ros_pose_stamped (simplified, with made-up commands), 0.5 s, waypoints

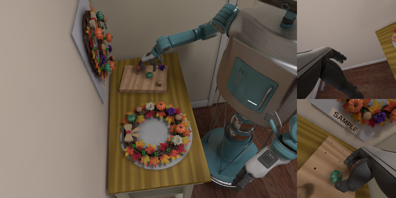R 290 -557 114, 0 1 -100, 64 -77 -1, 56, tips 15 12 124, 21 82 126, 4 83 125. L 421 250 357, 0 0 -100, -100 0 0, 96, tips 15 12 123, 21 -106 124, 4 -106 125. Base. Camera 743 291 1046, -27 -55 -79, -83 55 -10
right_pose: {position: {x: 0.2901, y: -0.5569, z: 0.1141}, orientation: {x: -0.941, y: -0.339, z: -0.003, w: 0.006}}
right_gripper: {position: 0.0556}
right_thumb: {thumb_x: 0.0151, thumb_y: 0.0118, thumb_z: 0.1242}
right_index: {index_x: 0.0209, index_y: 0.0821, index_z: 0.1256}
right_middle: {middle_x: 0.0037, middle_y: 0.0827, middle_z: 0.1255}
left_pose: {position: {x: 0.4213, y: 0.2497, z: 0.3572}, orientation: {x: 0.707, y: -0.707, z: 0.000, w: 0.000}}
left_gripper: {position: 0.0960}
left_thumb: {thumb_x: 0.0152, thumb_y: 0.0120, thumb_z: 0.1231}
left_index: {index_x: 0.0212, index_y: -0.1057, index_z: 0.1242}
left_middle: {middle_x: 0.0041, middle_y: -0.1062, middle_z: 0.1253}
base: {forward: 0.0000, left: 0.0000, turn_left: 0.000}

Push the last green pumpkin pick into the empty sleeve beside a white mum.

right_pose: {position: {x: 0.2869, y: -0.5659, z: 0.1089}, orientation: {x: -0.942, y: -0.335, z: 0.001, w: 0.001}}
right_gripper: {position: 0.0555}
right_thumb: {thumb_x: 0.0151, thumb_y: 0.0121, thumb_z: 0.1242}
right_index: {index_x: 0.0209, index_y: 0.0819, index_z: 0.1256}
right_middle: {middle_x: 0.0037, middle_y: 0.0829, middle_z: 0.1255}
left_pose: {position: {x: 0.4214, y: 0.2499, z: 0.3571}, orientation: {x: 0.707, y: -0.707, z: 0.000, w: 0.000}}
base: {forward: 0.0001, left: 0.0000, turn_left: 0.000}
